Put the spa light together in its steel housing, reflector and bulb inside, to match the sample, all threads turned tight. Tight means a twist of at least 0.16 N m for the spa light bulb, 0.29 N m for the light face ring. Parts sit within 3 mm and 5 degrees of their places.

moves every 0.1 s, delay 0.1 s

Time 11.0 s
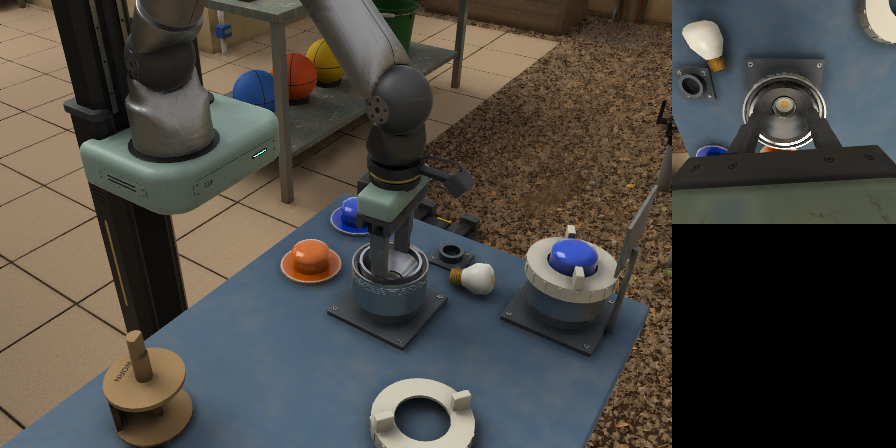C534 R518634417500600501449501414056e467521467

R500505500
R500501500
hold
hold
R500501500500500500497
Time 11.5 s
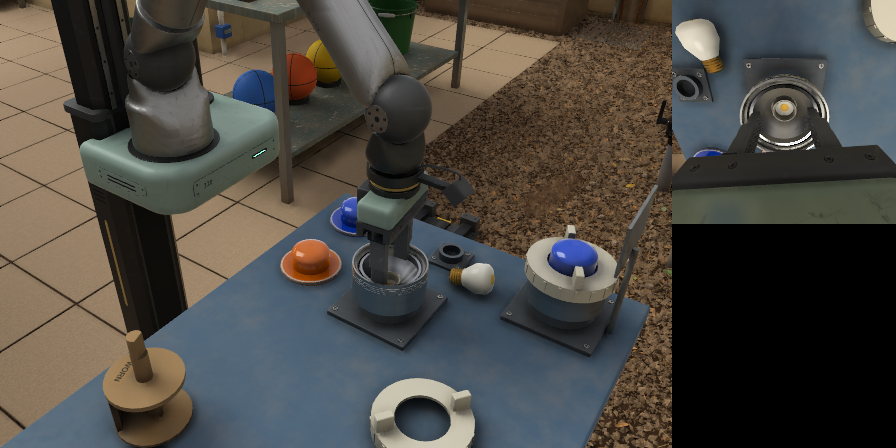C534 R518636417500600501449501414056e467522466

hold
R500500500500500500497
hold
R500500500500500500497
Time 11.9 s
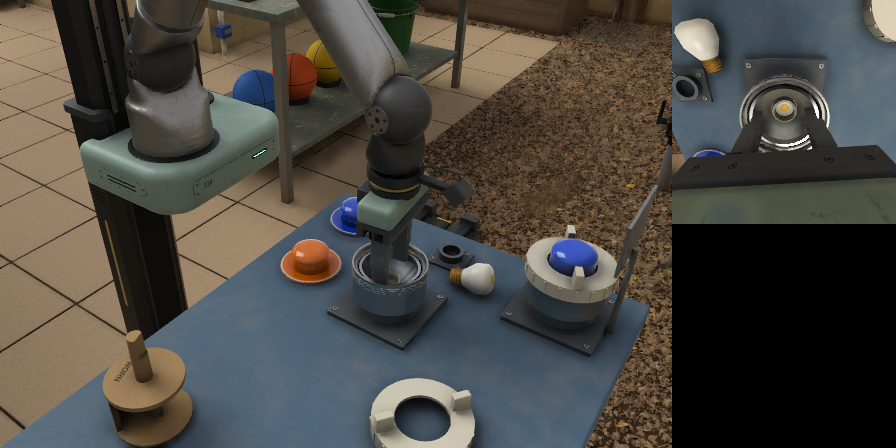C534 R518637417500600501449501414050e467522466

hold
R500500500500500500497
hold
R500494500
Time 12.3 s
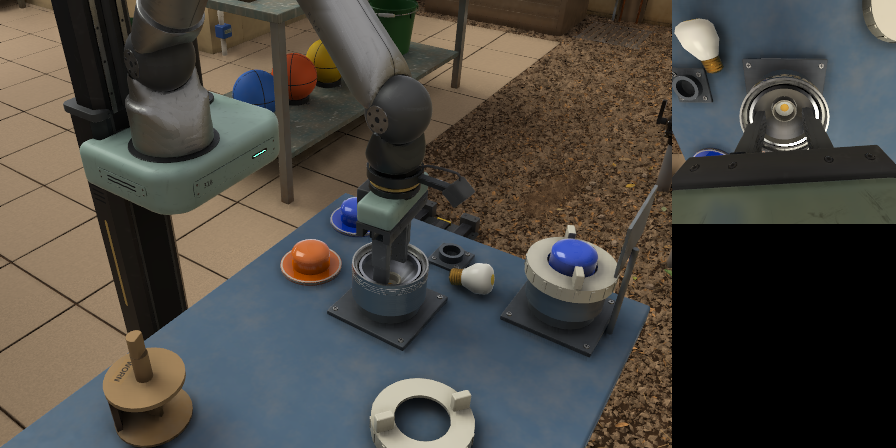C534 R518637417500600501449501414044e467522466

R500484500
R509477502
R525476506499499499500
R540487511499497498512
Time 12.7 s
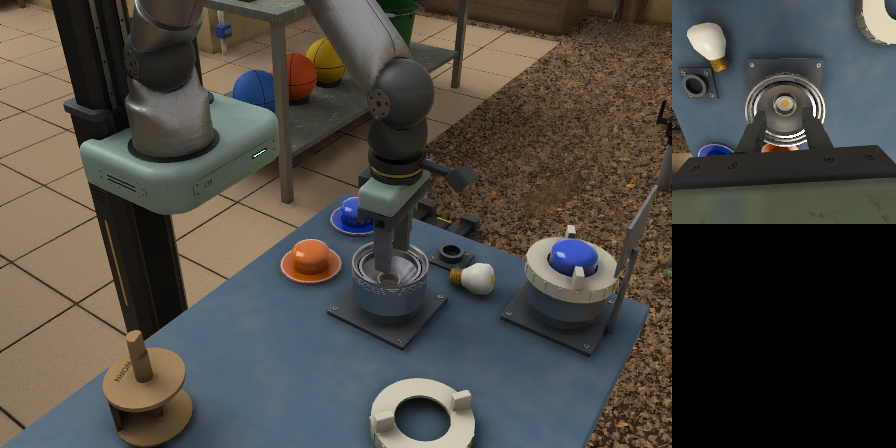C534 R520630417501600501449501414044e466520468

R550504513499497498500
R552517513499497499500
R548521513499497499500
R538519510499497498500
